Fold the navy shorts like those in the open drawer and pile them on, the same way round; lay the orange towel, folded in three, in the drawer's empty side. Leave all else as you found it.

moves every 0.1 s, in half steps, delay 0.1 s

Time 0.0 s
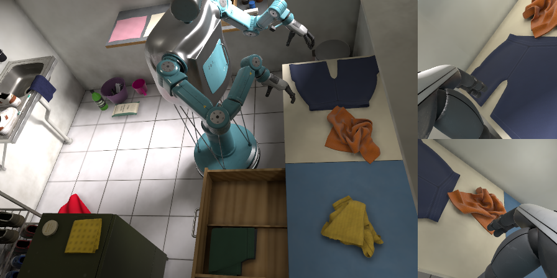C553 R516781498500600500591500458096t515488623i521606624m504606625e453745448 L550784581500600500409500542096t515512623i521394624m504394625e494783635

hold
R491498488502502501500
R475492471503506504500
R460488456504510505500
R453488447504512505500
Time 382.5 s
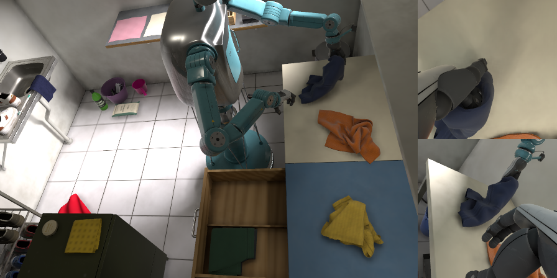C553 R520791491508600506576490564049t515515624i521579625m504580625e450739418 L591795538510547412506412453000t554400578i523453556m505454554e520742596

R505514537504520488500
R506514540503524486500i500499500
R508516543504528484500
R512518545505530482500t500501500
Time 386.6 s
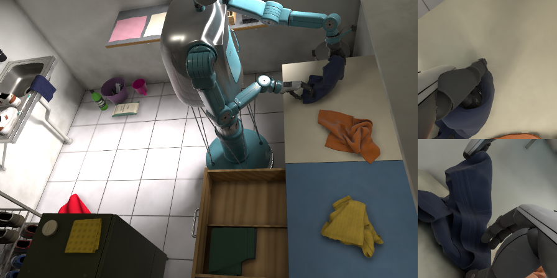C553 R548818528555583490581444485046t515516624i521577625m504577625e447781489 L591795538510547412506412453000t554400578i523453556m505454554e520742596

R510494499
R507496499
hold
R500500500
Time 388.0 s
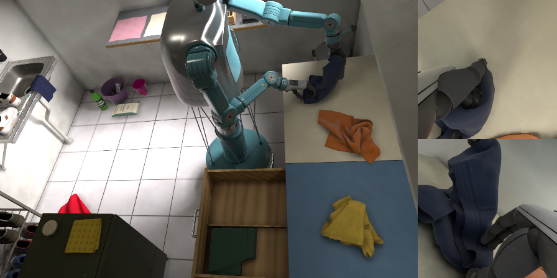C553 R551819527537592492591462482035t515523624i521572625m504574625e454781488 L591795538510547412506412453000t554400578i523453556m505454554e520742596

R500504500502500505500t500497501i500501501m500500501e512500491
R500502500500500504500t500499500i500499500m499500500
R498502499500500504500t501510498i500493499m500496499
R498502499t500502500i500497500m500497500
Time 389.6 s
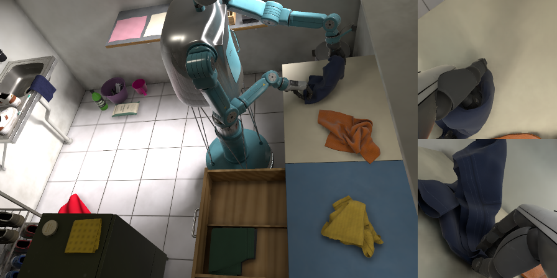C553 R549821527533594493592466482006t515534624i521555626m504557626e454781487 L591795538510547412506412453000t554400578i523453556m505454554e520742596

R500500500t500504500i500493499m500494500
Rt500505500m500494499
Rt500507499m500494499
Rt501516495i499489496m500495497
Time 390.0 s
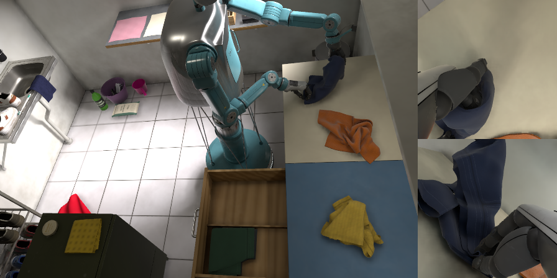C553 R549821527534594493592465482000t515536625i521551626m504551626e454781487 L591795538510547412506412453000t554400578i523453556m505454554e520742596

Rt504531486i497478490m501489494
Rt506543475i495469482m502485490
Rm502485491
hold
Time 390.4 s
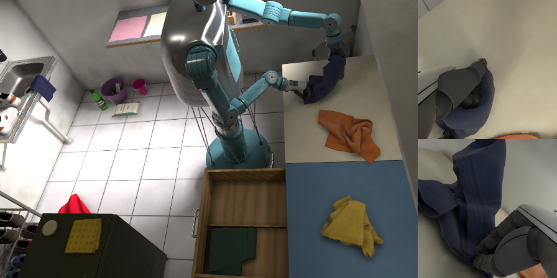C553 R549821527534594493592465482000t514538625i522549625m503549625e454781487 L591795538510547412506412453000t554400578i523453556m505454554e520742596

Li500499496m500497495
Lt501501500i499503501m500499497
Lt504503502i498506530m500509516
Lt507505504i499476562m500494557
Lt512508505i507420555m500441573
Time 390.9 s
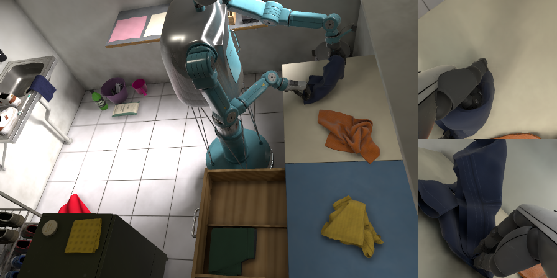C553 R549821527534594493592465482000t514538624i522549625m503549625e454781487 L591795538510547412506412453000t556401579i522463569m505461561e520742596

Lt510509506i512396514m501380526
Lt508508505i512424484
hold
Lt502502501i502488487m500485485
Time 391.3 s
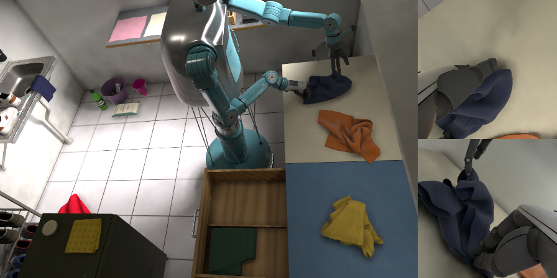C553 R549821527534594493592465482000t514538624i522549625m503549625e454781487 L591795538510547412506412453033t567410585i532365606m506358613e520742596

Lt501501501m500496495
hold
Lm500499499
hold
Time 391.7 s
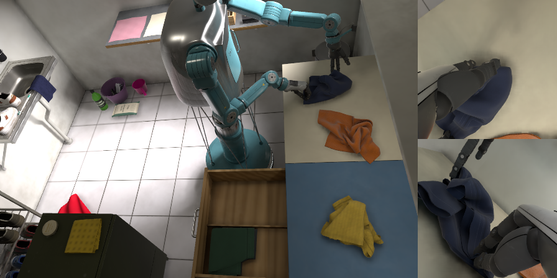C553 R549821527534594493592465482000t514538624i522549625m503549625e454781487 L591795538510547412506412453049t569412587i534354593m506344598e520742596

hold
hold
L501496503
L502492505499500497500
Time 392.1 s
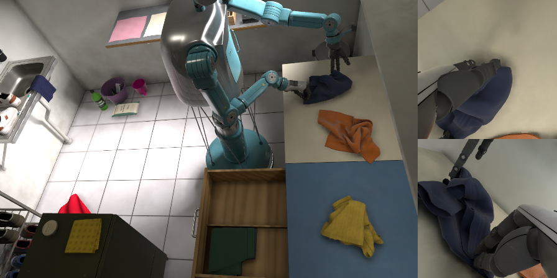C553 R549821527534594493592465482000t514538624i522549625m503549625e454781487 L591794538510547412506412453049t569412587i534354593m506343597e520742596

R501498498 L502490505499502497500
R501496498502500501500 L501488507499502497500
R502494496 L504486509499502497500
R502490496 L502486513499502497500
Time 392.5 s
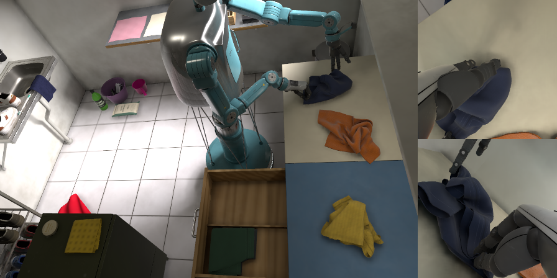C553 R549820527533594494592466482000t514539624i522549625m503549625e454781486 L591792539510547412504412453049t569412587i534354593m506343597e520743599

R501488498 L502482513499502497500
R501486498 L501482514500502496500
R502484496e506498489 L503480515500502496500
R503480495503500499500e512498482 L502480517498504495500
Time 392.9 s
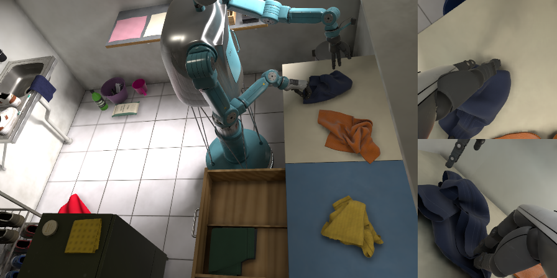C553 R549817527533594494592466482000t514539624i522549625m503549625e454781486 L591788542510546412501411453049t569412587i534354593m506343597e520744602

R505478496504498500500e512498477 L502480517498504492500
R505478496506498501500e511498476 L501480519499504490500
R505474496511498501500e510496478 L500478521499506488500
R504470493513498500500e512494470 L499476522498508487500
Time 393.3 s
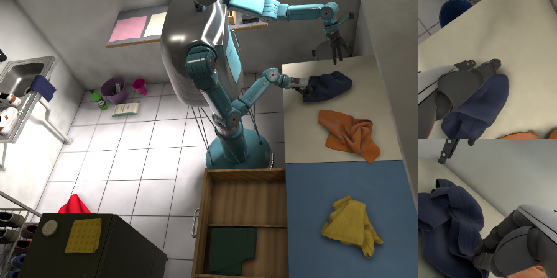C553 R550813526533594498592467481000t514539624i522549625m503549625e457780482 L592784546510545411494411454049t569412587i534354593m506343597e519745607

R507460492516496500500e519492460 L495474527498510483500
R507450490520496502500e519492460 L490474531497512480500e485516553
R510440490521496502500e514492469 L487472536496512478500
R511432488524496502500e514492474 L483470541496514478500
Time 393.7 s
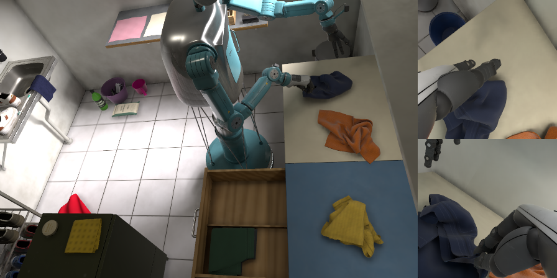C553 R551803524533594511593470480000t514539624i522549625m503549625e460779475 L591778552509542410479412457049t569412587i534354593m506343597e517748615

R511426488526494503500e517490473 L477468542497514476500
R511422488526494503500e520488472 L474470543496516473500
R511416488527494501500e522488476 L473472542495516472500
R508416489529496502500e524488477 L472474544496516470500
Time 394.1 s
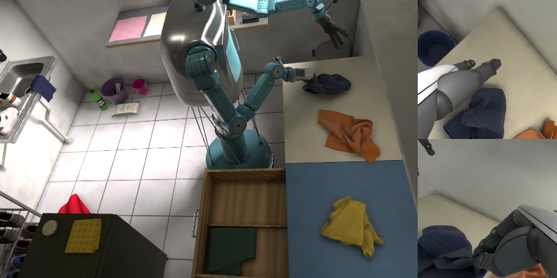C553 R554785522530590532595476478000t514539624i522549625m503548625e464776467 L585771562507538408455419463049t569412587i534354593m506343597e508753631

R507414490529494502500i495472483 L471476541496518470500
R507416490529494502500 L470478538496518470500
R505420491529494502500 L470482534497518469500
R502422492527494501500 L471484532497518469500
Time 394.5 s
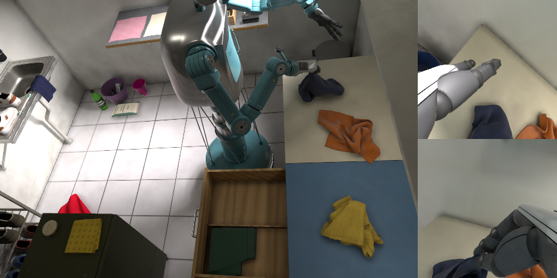C553 R555769521528582549596481478000t514539624i522548625m503548625e469774464 L579766569504535406436429471049t569412587i534354593m506343597e501755640

R501424494527496501500t507541476 L472484530494518469500
R501424494524496502500 L471486528494516469500
R500424496524496502500 L470488527497516469500
R498424495524496502500 L470490527497518469500
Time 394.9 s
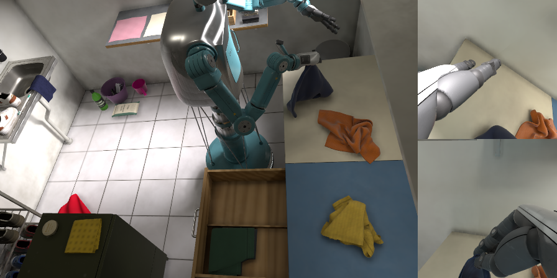C553 R555752520525572565597486478000t514539624i522548625m503548625e474771463 L573763575500532405418445482049t569412587i534354593m506343597e492756649

R498422495522496501500 L469490529496518470500
R497422496521494500500 L469490529496516470500
R497424496521494502500 L468490526496516470500
R497424496521496502500 L467492523496518470500
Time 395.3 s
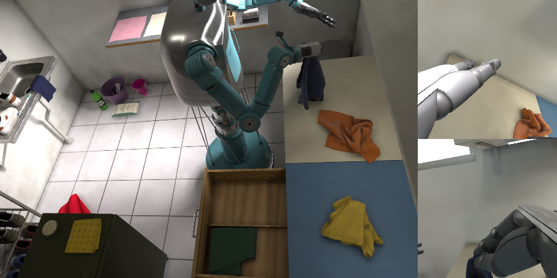C553 R554735520522560577597490480000t513539624i522548625m503548625e481768463 L566761581495530405406465494049t569412587i534354593m506343597e482756656

R497426496520496502500 L468494521495516472500
R496432498518496501500 L471494521496514473500
R496438498515498501500 L472496519497514476500
R496444498515498501500 L474498515498512478500
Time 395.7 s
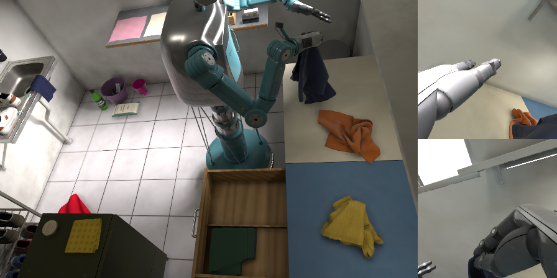C553 R554720520519549585598494481000t513539624i522548625m503548625e489763465 L559759586490529405401485506049t569412587i534354593m506343597e473757658

R496450498513498500500 L475500512498512483500
R496458498512498499500 L479498509497510485500
R497474501507498499500 L488500505499506490500
hold
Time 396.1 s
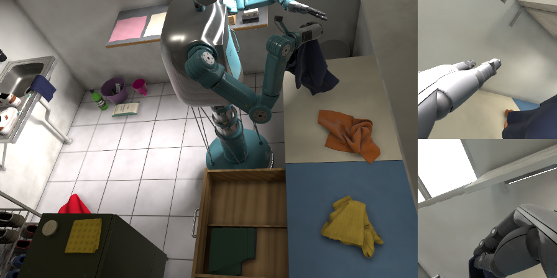C553 R553709520518542589598496482000t513539624i522548625m503548625e495758466 L554759588487529405401498513049t569412587i534354593m506343597e468759658

L500500500
hold
hold
Li500501501
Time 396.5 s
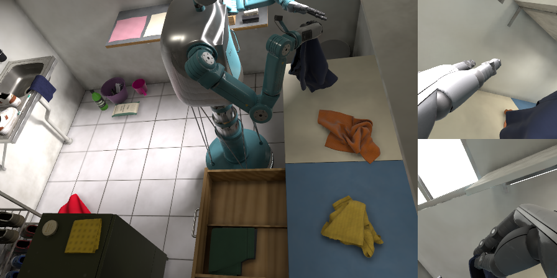C553 R553709520517541589598496483000t513539624i522548625m503548625e495758466 L554759588487529405401499514049t569412587i534354593m506343597e468760657

Lt506511506i497507508m500504504
Lt501541525i493519519m499514514
Lt477573537i490527524m499533523
Lt444586529i491529521m498540522
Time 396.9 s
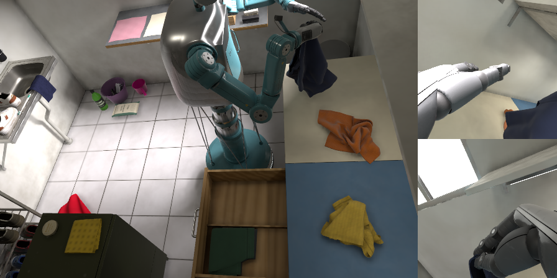C553 R553709520517541589598496483000t513539624i522548625m503548625e495758466 L554759588487529405401499514061t573435602i529366606m505352607e468760658

Lt447563513i494519511m499529512
Li497513506m499517505
Lt488514497i499507503m500510502
Lt495505498m500507501
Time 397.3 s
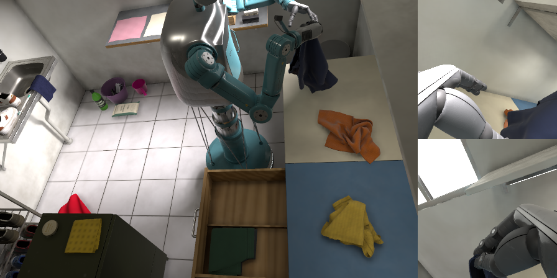C553 R553709520517541589598496483000t513539624i522548625m503548625e495758466 L554759588487529405401499514096t519509624i521394624m504388625e468760658

hold
Lt498500500
hold
hold
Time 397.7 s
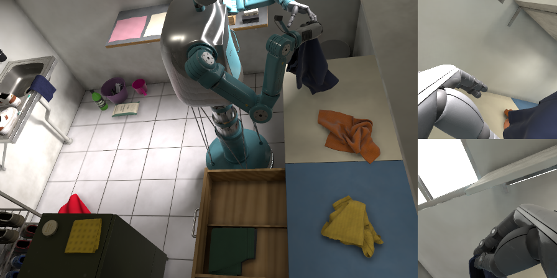C553 R553709520517541589598496483000t513539624i522548625m503548625e495758466 L554759588486529405401499514096t515512623i521394624m504394625e468760658

hold
hold
hold
hold
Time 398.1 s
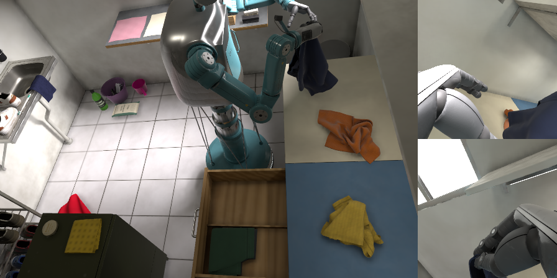C553 R553709520517541589598496483000t513539624i522548625m503548625e495758466 L554759588487529405401499514096t515512623i521394624m504394625e468760658

hold
hold
hold
hold
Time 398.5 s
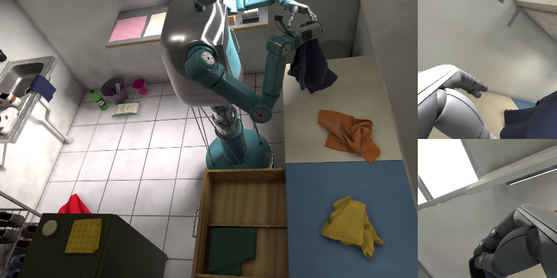C553 R553709520517541589598496483000t513539624i522548625m503548625e495758466 L554759588487529405401499514096t515512623i521394624m504394625e468760658

hold
hold
hold
hold
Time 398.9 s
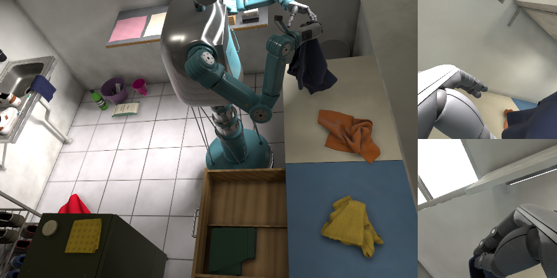C553 R553709520517541589598496483000t513539624i522548625m503548625e495758466 L554759588487529405401499514096t515512623i521394624m504394625e468760658

hold
hold
hold
hold
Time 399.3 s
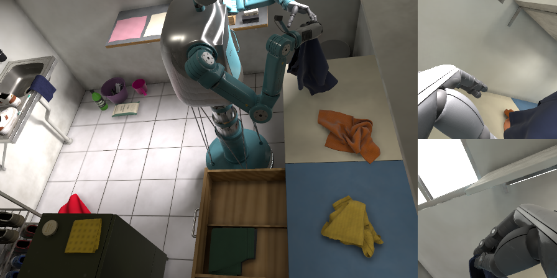C553 R553709520517541589598496483000t513539624i522548625m503548625e495758466 L554759588487529405401499514096t515512623i521394624m504394625e468760658

hold
hold
hold
hold
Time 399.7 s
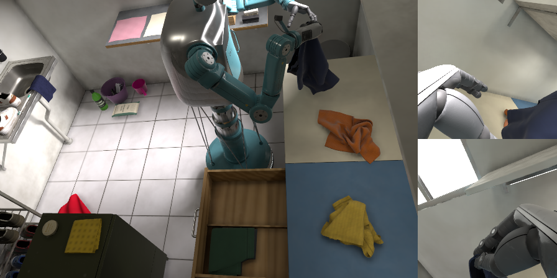C553 R553709520517541589598496483000t513539624i522548625m503548625e495758466 L554759588487529405401499514096t515512623i521394624m504394625e468760658

hold
hold
hold
hold
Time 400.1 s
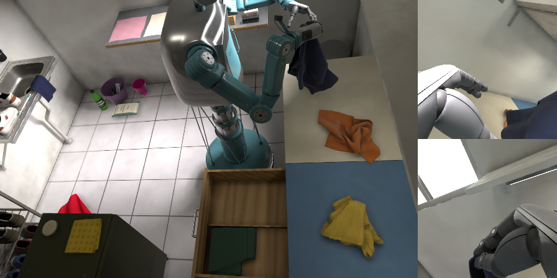C553 R553709520517541589598496483000t513539624i522548625m503548625e495758466 L554759588487529405401499514096t515512623i521394624m504394625e468760658

hold
hold
hold
hold
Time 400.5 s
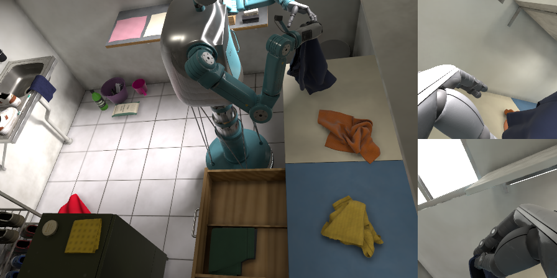C553 R553709520517541589598496483000t513539624i522548625m503548625e495758466 L554759588487529405401499514096t515512623i521394624m504394625e468760658

hold
hold
R503500499495502502500 L501502498t500499500
R504500500488504501500 L502506496497502501500
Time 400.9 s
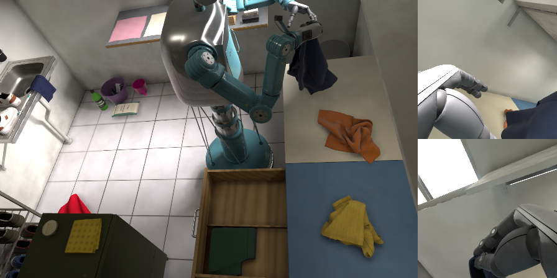C553 R553709520517542589598496483000t513539624i522548625m503548625e495758466 L554759588486529405401499514096t515512623i521394624m504394625e468760658

R505500503484504500500 L503508495t500495501i500503501m500501500
R505500503479506500500 L504510493497502501500t500499501i500502501m500502500
R508500502478506499500 L505510491497502501500m500502500
R508500502476506498500 L503510490497502501500t500500501i500501500m500503500
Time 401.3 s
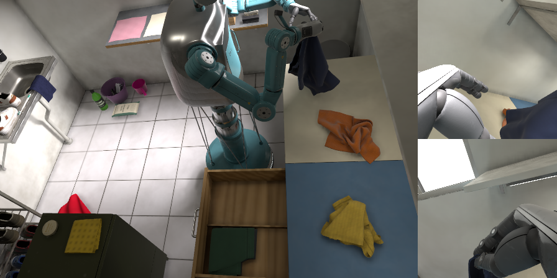C553 R554710520521555581598493479000t513539624i522548625m503548625e500752464 L555761587485526405401498515096t515510624i521397625m504395625e469761655

R507500504475508500500 L503512490497502501500i500501500m500502500
R507500504475508500500 L504512493496502500500t500498501i500501500m500502500
R507500504475506500500 L504510493496502500500t500494501
R507500504475506500500 L505512491497502501500t500498500i500496499m500502500
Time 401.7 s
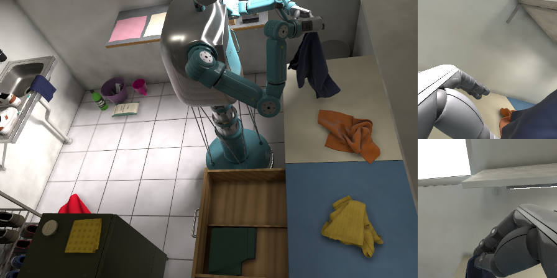C553 R556710520525567570597490476000t513539624i522548625m503548625e504747463 L555763585483524404401498517094t515509624i521402627m504398625e470763653

R506500506476506498500e519460485 L503512490497502501500t500496501i500496499
R508502507474506497500e518452476 L503512490497502501500t500490502i500502500m500504500
R507502504473508499500e518446476 L503510490497502501500t500499500i500501499m500502500
R507500504475508500500e517446482 L505510491495502502500t500496500i500502500m500503500
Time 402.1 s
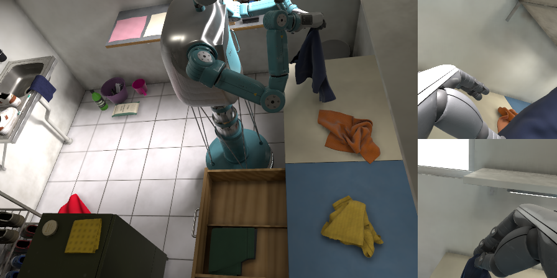C553 R558711521528579555595484474000t513539624i522548625m503548625e508739460 L556765583482522404402498519084t515500626i521402627m504401625e471765651

R509500505475506500500e516446484 L504512493495502502500t500506498i500498499m500501500
R509502505475506500500e516446488 L505512491497504501500t500499500i500502500m500503500
R509502505475508500500e515446490 L505512491497502501500t500491501i500507501m500505500
R508502507476506498500e513444498 L505510491497502501500t500501500i500501500m500501500
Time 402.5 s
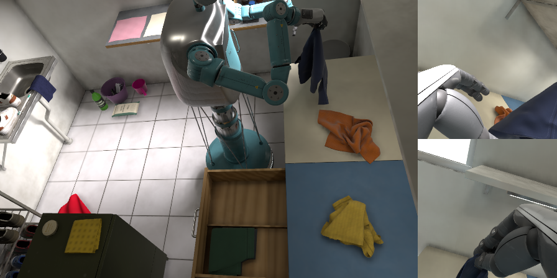C553 R560712521531588535594478472000t513539624i522548625m503548625e512724457 L557768581479518404402498521081t515500625i521405626m504404625e473766647

R507502504475506500500e512446499 L502512492497502501500t500497500i500502500m500501500
R507502504475506500500e512446504 L503510490497502501500t500505499i500498499
R507502504478506499500e510448507 L505510491497502501500t500501500m500502500
R506502506479506500500e508450507 L504508493497502501500t500492501i500505501m500505500
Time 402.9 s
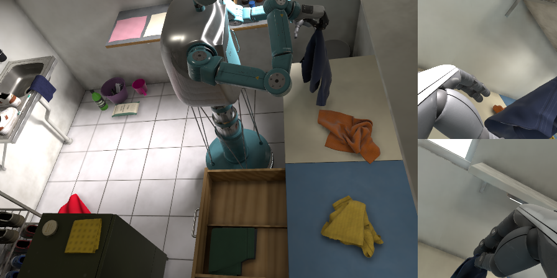C553 R562713521533593518592473472000t513539624i522548625m503548625e514713457 L558770579478516404403498522081t515501625i521405626m504405625e474768645

R504502505482506499500e506456510 L503508495497502501500t500502499i500499500m500501500
R505500503485504499500 L503508495t500494500i500505500m500502500
Lt500506499i500498499m500498500
R502500501497500501500 L498502499500500500500t500499500i500501500m500501500
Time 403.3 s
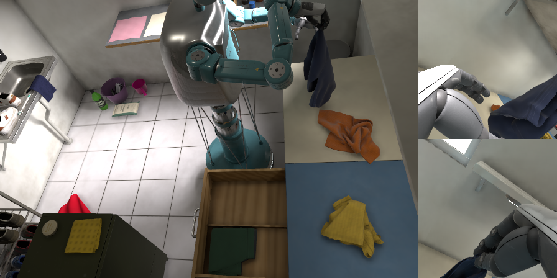C553 R563713522534594507591469472000t513539624i522548625m503548625e515707459 L558772578477515404403498523074t515497625i521409626m504408625e475768643

Lt500504499i500497500m500498500
hold
hold
Lt500501500
